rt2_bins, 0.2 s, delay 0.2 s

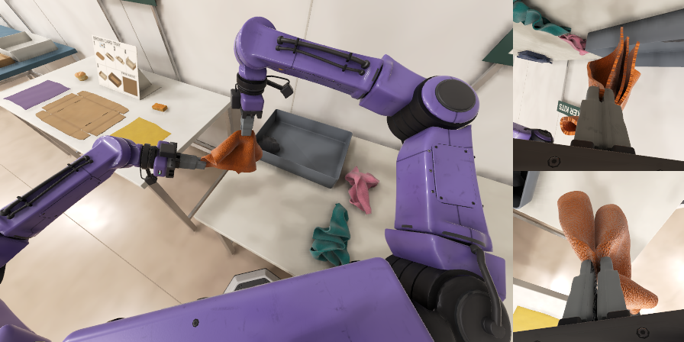R 513 -63 1147, 0 14 -99, -100 1 0, 7. L 478 86 1069, 0 -90 -44, 100 0 0, 3. Base. Head -11 54. Camera 122 -14 1489, 57 -12 -81, -20 -98 0

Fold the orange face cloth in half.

0 126 127 126 132 129 127 237 125 129 143 150 127 128 253 128 128 128 128 128
